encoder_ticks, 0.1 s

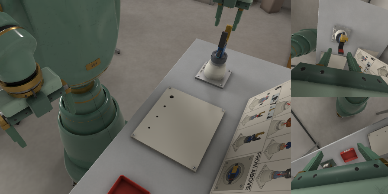R joints 112 64 -101 135 129 -105 103, 348 -250 226, 0 0 -100, 0 100 0, 110. L joints 118 75 -108 115 130 -109 -2, 411 379 234, 1 1 -100, 97 23 1, 48. Torso joints 334. Base. Camera 703 -303 635, -47 48 -74, 71 70 0
3318,2780,895,3585,3513,853,3221,110,3385,2906,822,3359,3526,810,2020,48,334,0,0,2048

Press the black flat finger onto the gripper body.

3317,2779,895,3585,3512,853,3221,110,3420,2957,828,3450,3566,758,2090,64,334,0,0,2048
